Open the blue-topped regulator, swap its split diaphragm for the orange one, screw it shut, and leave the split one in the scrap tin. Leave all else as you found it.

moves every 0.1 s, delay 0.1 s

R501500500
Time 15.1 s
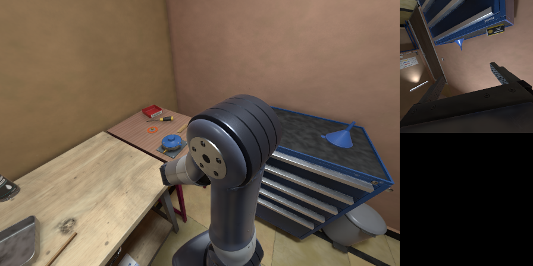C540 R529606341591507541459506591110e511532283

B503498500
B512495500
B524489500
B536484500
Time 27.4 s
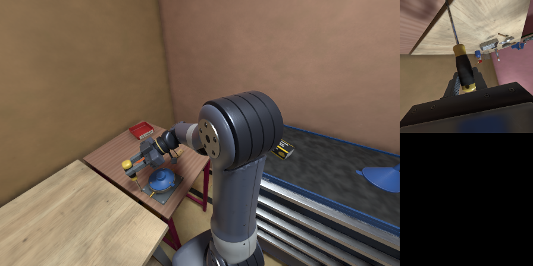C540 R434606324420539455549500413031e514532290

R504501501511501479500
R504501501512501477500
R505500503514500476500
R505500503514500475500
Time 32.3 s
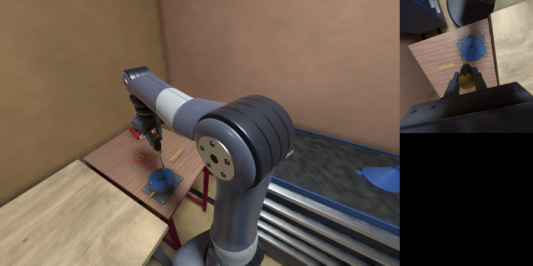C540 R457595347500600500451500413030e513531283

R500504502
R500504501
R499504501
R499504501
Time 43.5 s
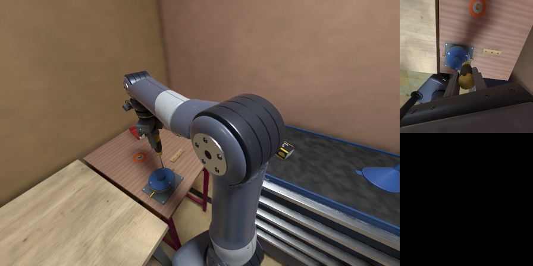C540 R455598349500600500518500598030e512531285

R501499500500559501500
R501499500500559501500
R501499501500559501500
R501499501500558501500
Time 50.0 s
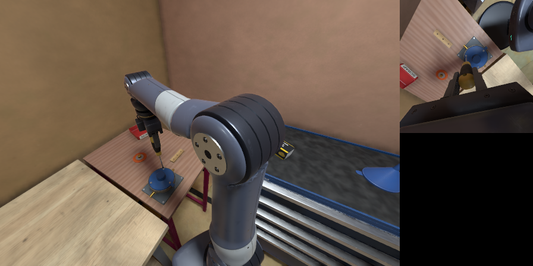C540 R456598349500600500542500409030e512531285

R501504500500535500500
R501507500500509500500
R501505500500477500500
R501502500500454500500
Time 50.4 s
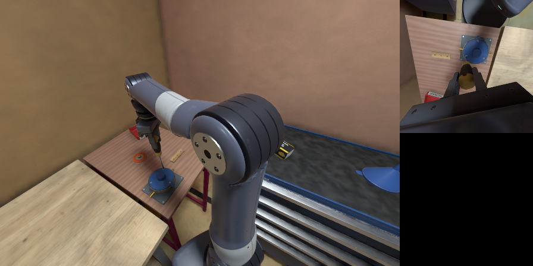C540 R456599349500600500492500400030e512531285

R500502500500444499500
R500502500500440499500
R500502500500440499500
R500502500500441499500
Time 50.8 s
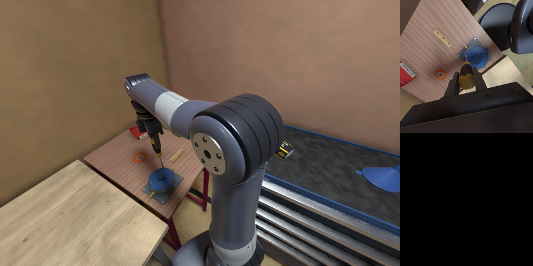C540 R455599349500600500563500423030e512531285

R500502500500441499500
R500502500499440499500
R500502500499440499500
R501502499500441500500
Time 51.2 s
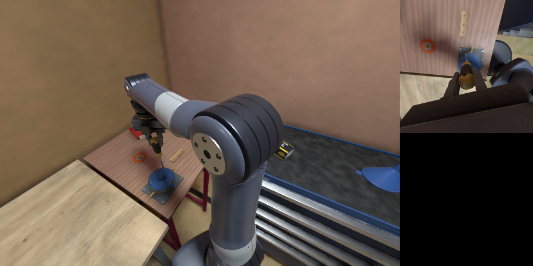C540 R455599349501600500600499499030e512531285

R501502499500440500500
R500502499500439499500
R500502499499440499500
R501502499499441499500
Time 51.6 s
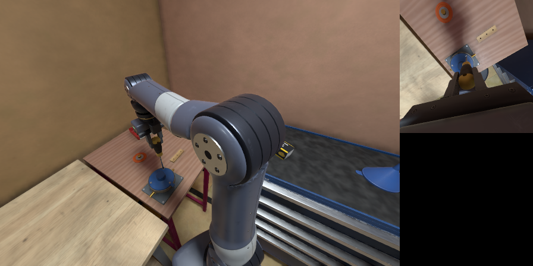C540 R455599349500600501564499577030e512531285

R501502499499440499500
R501502499499440499500
R501502499499440499500
R501502499500440499500
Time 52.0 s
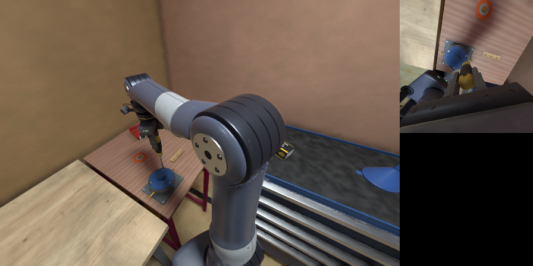C540 R455599349500600501482499598030e512531285

R501502499500440499500
R501502500499440499500
R501502500499440499500
R502502499500445499500
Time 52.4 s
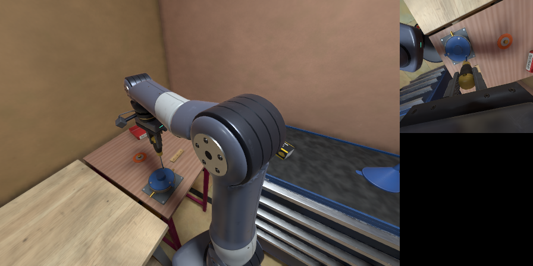C540 R455599349500600500412500548030e512531285

R501502499500464500500
R501502500
hold
hold
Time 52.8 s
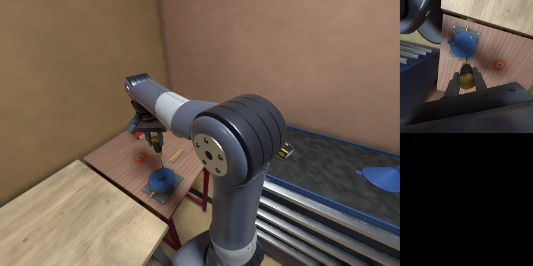C540 R455599349500600500400500498030e512531285

R501497500
R501494499500503500500
R501494499500524500500
R500497500500546501500
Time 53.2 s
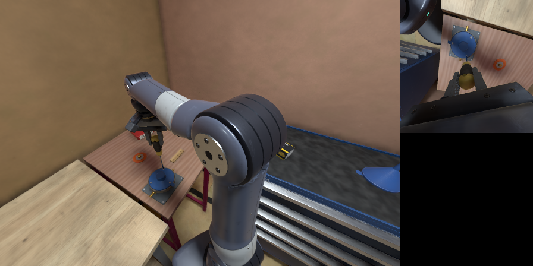C540 R456598349500600500400500500030e512531285

R500499500500556501500
R501500500499557501500
R501500500499558501500
R500499500500559501500
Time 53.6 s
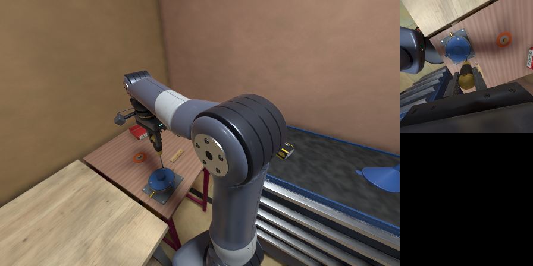C540 R455598349500600500428500569030e512531285

R500499500500558500500
R501499500500558501500
R501500500500559501500
R501500500500558501500
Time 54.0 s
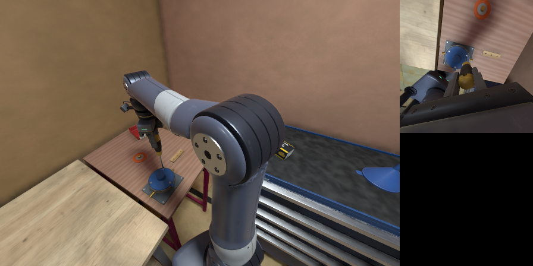C540 R455598349500600500508500600030e512531285

R501500500500558501500
R501499501500559501500
R501499500500560501500
R501499500500558501500
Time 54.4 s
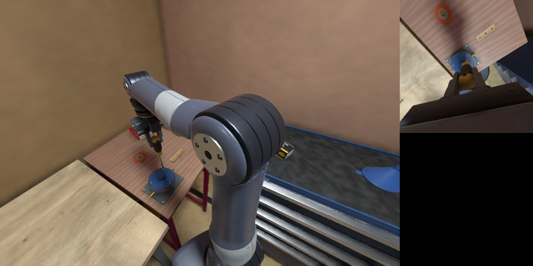C540 R455598349500600500582500557030e512531285

R501499500500559501500
R501500500500559501500
R502500500500558501500
R502500500500558501500
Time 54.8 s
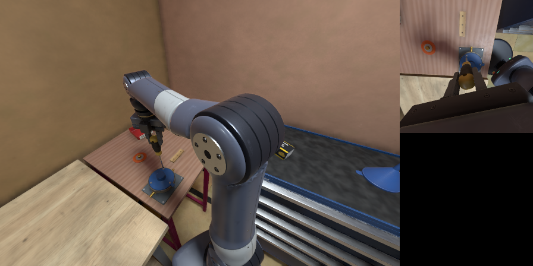C540 R455598349500600500596500473030e512531285

R501499500500559501500
R501499500500559501500
R501499499500558501500
R502500499500555501500
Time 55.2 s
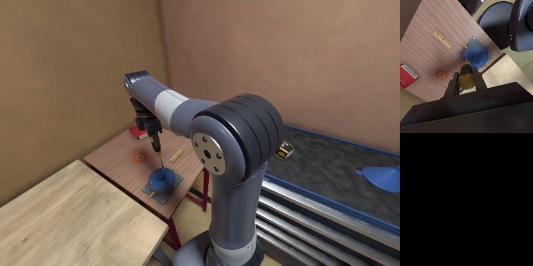C540 R455598349500600500541500409030e512531285

R501504499500533501500
R501507500500509500500
R501505500500478500500
R501503500500454499500
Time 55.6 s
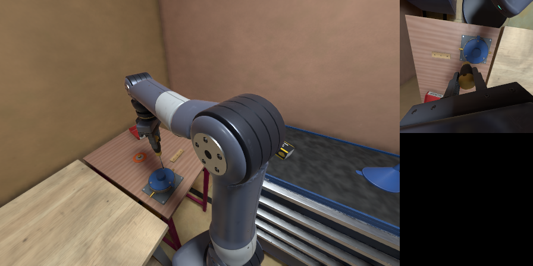C540 R456599349500600500492500400030e512531285

R500502500500443499500
R500502500500440499500
R500502500500440499500
R500502500500441499500
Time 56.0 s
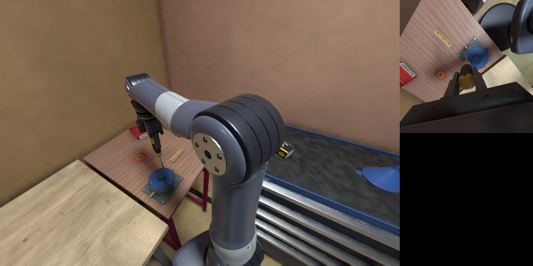C540 R455599349500600500563500422030e512531285

R500502500499441499500
R500502500499441499500
R500502500500440499500
R500502499500441500500
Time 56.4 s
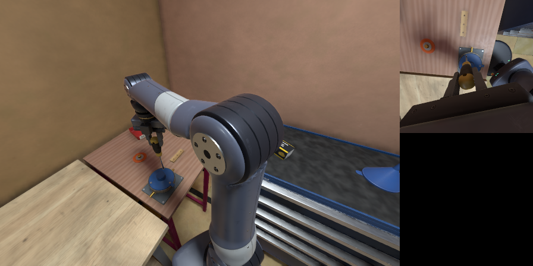C540 R455599349500600500600500500030e512531285

R501502499499440499500
R500502499499440499500
R501502499499440499500
R501502499499441499500
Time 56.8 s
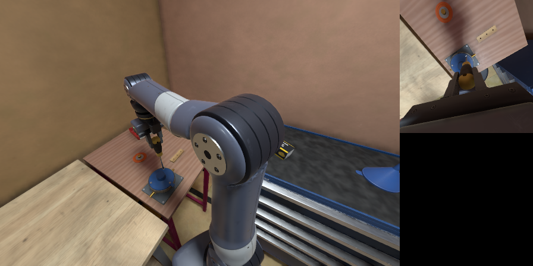C540 R455599349500600501564499577030e512531285

R501502499499441499500
R501502499500441499500
R501502499500440499500
R501502499499441499500
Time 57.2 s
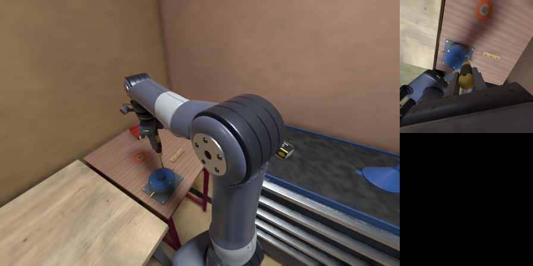C540 R455599349500600501481499598030e512531285

R501502500499440499500
R501502500499441499500
R501502499500441499500
R502502499500443499500
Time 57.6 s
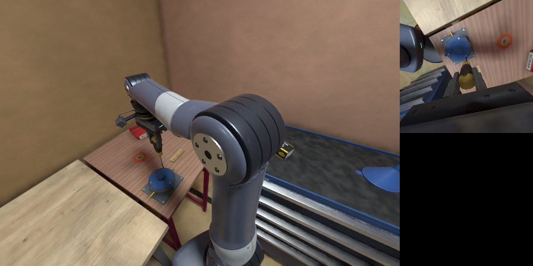C540 R455599349500600500413500549030e512531285

R501502500500465500500
R501502500499487500500
hold
hold
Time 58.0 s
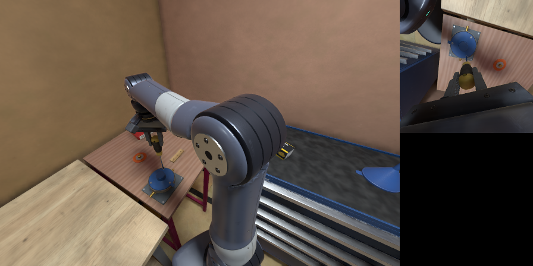C540 R455599349500600500400500497030e512531285

R501497499
R501494499500504500500
R501494499500524500500
R500497500500546501500
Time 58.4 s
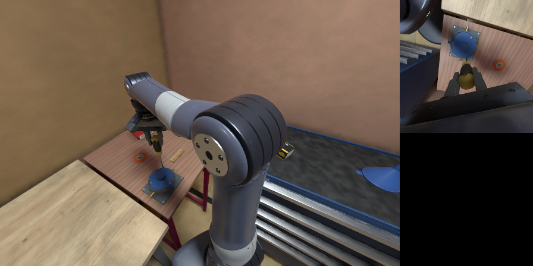C540 R456598349500600500400500499030e512531285

R500499500500556501500
R501500500499559501500
R501500500499559501500
R500499500500558501500
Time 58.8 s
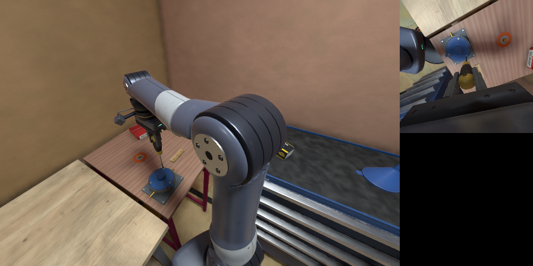C540 R455598349500600500428500570030e512531285

R500499500500558500500
R501499500500558501500
R501500501500560501500
R501500500500558501500
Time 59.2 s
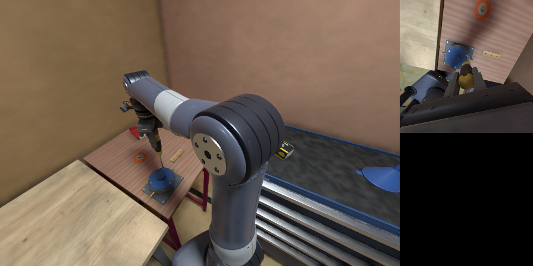C540 R455597349500600500508500600030e512531285

R501500500500558501500
R501499500500559501500
R501499500500558501500
R501499500500559501500
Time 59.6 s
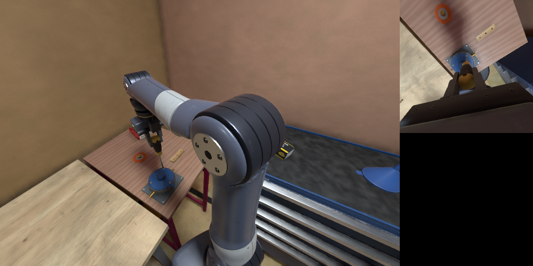C540 R455598349500600500581500558030e512531285

R501499500500559501500
R502499500500559501500
R502500500500560501500
R501500500500559501500
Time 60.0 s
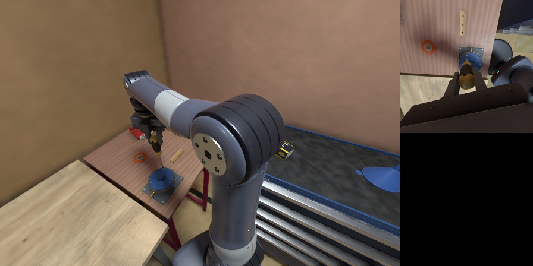C540 R455597349500600500596500473030e512531285

R501500500500559501500
R501499500500558501500
R502499500500557501500
R501500499500554501500
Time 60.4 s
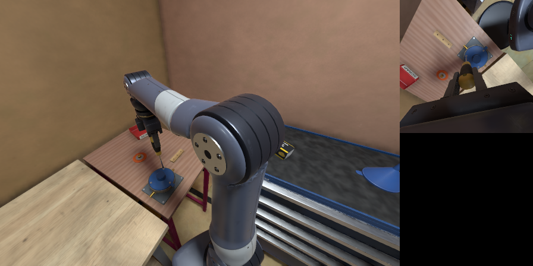C540 R456598349500600500540500408030e512531285

R501504499500535501500
R501507500500509500500
R501505500500477500500
R501503500500453499500
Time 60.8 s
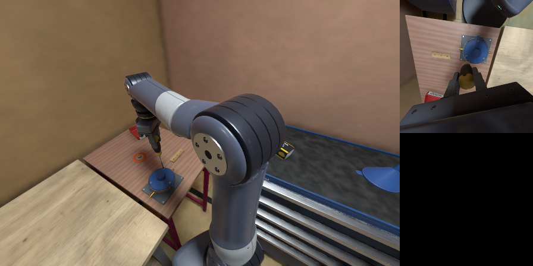C540 R456599349500600500492500400030e512531285

R500502500500443499500
R500502500500442499500
R500502500500440499500
R500502500500439499500
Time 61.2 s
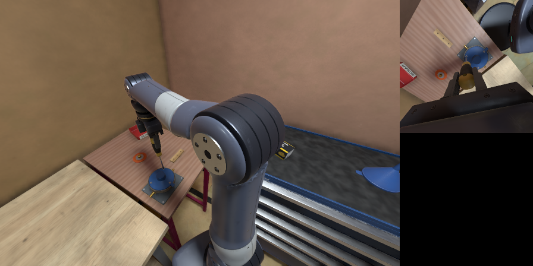C540 R455599349500600500562500422030e512531285

R500502500499440499500
R500502500499440499500
R500502499500440499500
R500502499500440499500
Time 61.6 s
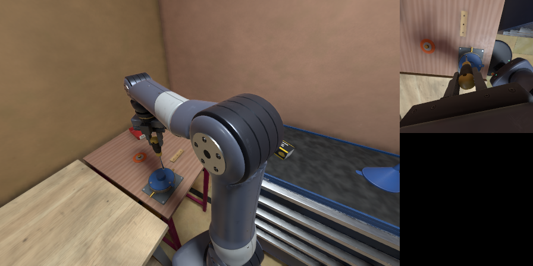C540 R455599349500600500600500499030e512531285

R501502499499440499500
R501502500499441499500
R501502499499441499500
R501502499500440499500
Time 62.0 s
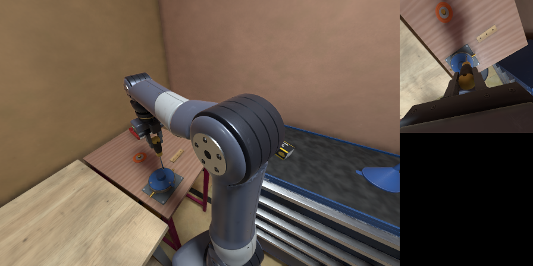C540 R455599349500600501564500577030e512531285

R501502499500441499500
R501502499499440499500
R501502500499440499500
R501502499500440499500
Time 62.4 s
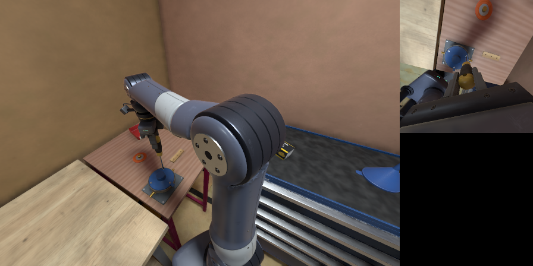C540 R455599349500600501482499598030e512531285

R501501499500440499500
R501501499500439499500
R501501500500441499500
R502501500500446499500
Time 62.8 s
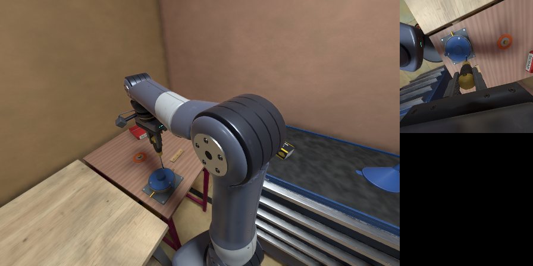C540 R455599349500600500412500547030e512531285

R501501500500464499500
R501501500
hold
hold
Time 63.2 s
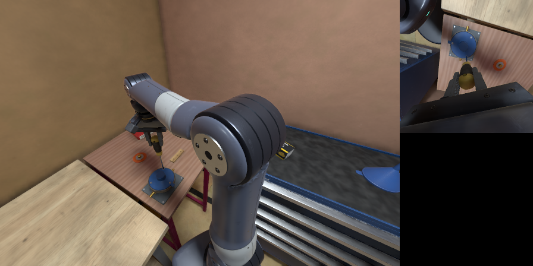C540 R455599349500600500400500497030e512531285

R501497500
R501494500500504500500
R501494500500524501500
R501498499500546501500
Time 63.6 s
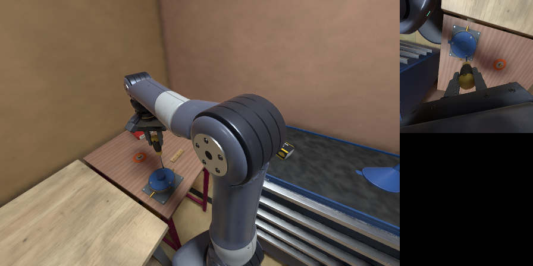C540 R455598349500600500400500500030e512531285

R500499499499556501500
R500499500499558501500
R501500501500557501500
R501500500500559501500
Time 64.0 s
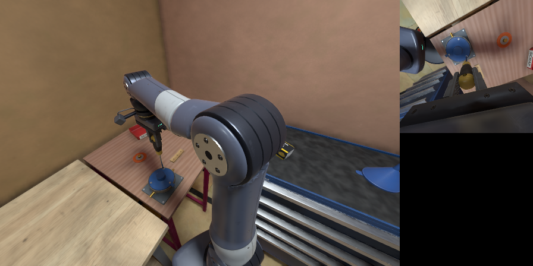C540 R455597349500600500428500569030e512531285

R500499500500559501500
R500499500500559500500
R501499500500558500500
R501500500500558501500
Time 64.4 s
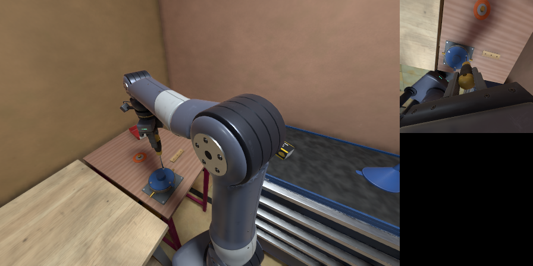C540 R455598349500600500508500600030e512531285

R501500500500557502500
R501499500500560501500
R501499500500560501500
R501500501500559501500
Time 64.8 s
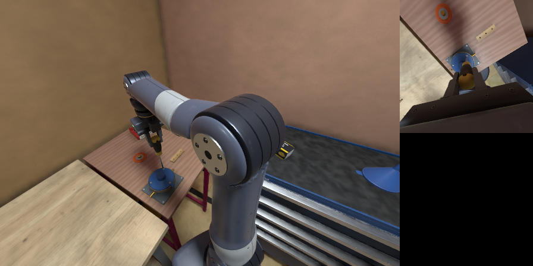C540 R455597349500600500581500558030e512531285

R502500500500559501500
R502499500500560501500
R501499500500559501500
R501499500500558501500
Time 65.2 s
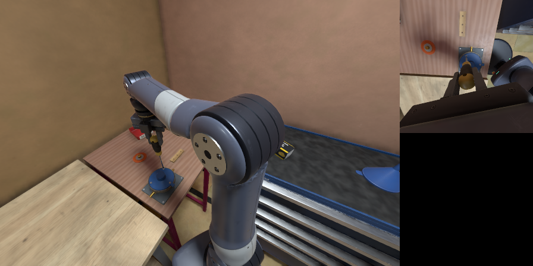C540 R455598349500600500596500473030e512531285

R501500500500558501500
R502500499500559501500
R502499499500559501500
R501500500500554501500
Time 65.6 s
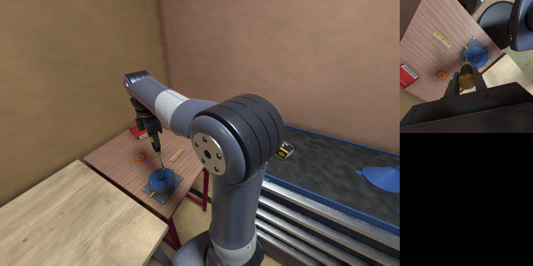C540 R456598349500600500540500409030e512531285

R501504500500534501500
R501507500500509500500
R501505500500477500500
R500502500500454499500
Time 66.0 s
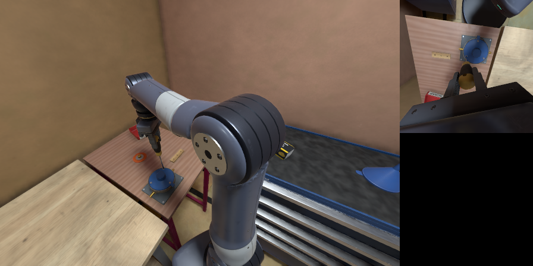C540 R456599349500600500492500400030e512531285

R500502500500443499500
R500502500500440499500
R501502500500440499500
R500502500500441499500
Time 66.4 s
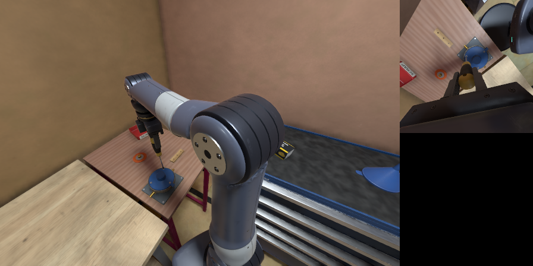C540 R455599349500600500564500423030e512531285

R500502500500440499500
R500502500500440499500
R500502499500441499500
R500502499500441499500
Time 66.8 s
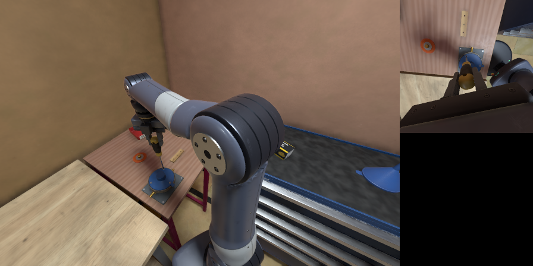C540 R455599349500600501600500500030e512531285

R501502499499441499500
R501502500499440499500
R501502499500439499500
R501502499500441499500
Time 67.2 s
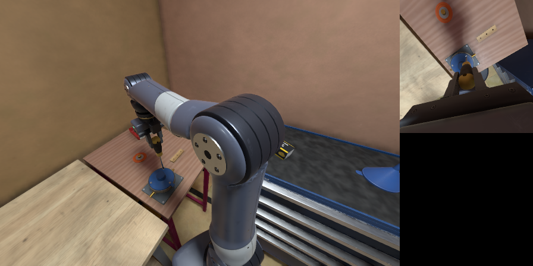C540 R455599349500600500564500577030e512531285

R501502499500441499500
R501502500499441499500
R501502499500439499500
R501502499500440499500
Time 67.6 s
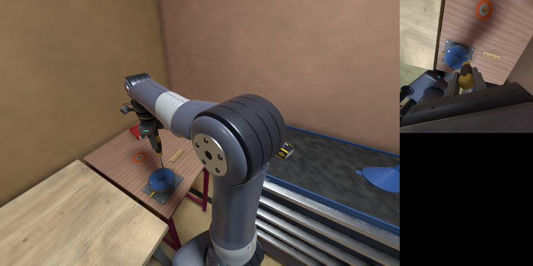C540 R455599349500600500482500598030e512531285

R501502499500440499500
R501502500500440499500
R501501500500440499500
R501501500500444499500
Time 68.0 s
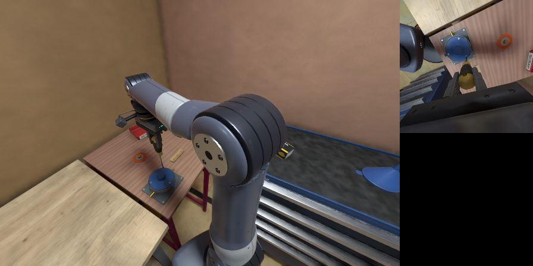C540 R455599349500600500412500548030e512531285

R501501500500466499500
R501501500500486500500
hold
hold
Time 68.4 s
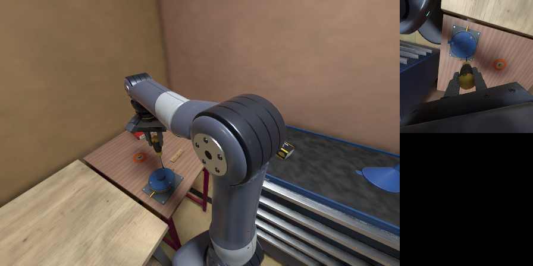C540 R455599349500600500400500497030e512531285

R501495500
R501489499500503500500
R501489499500522500500
R500492498500541500500
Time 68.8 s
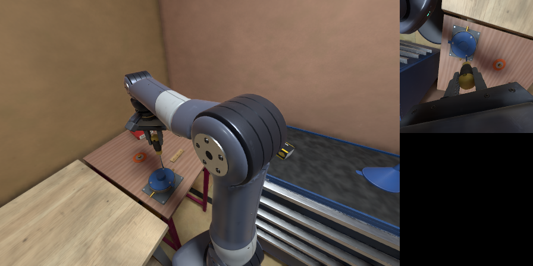C540 R456597349500600500400500499030e512531285

R499494497500549501500
R499494496500551501500
R499494496500551501500
R498494495500552501500
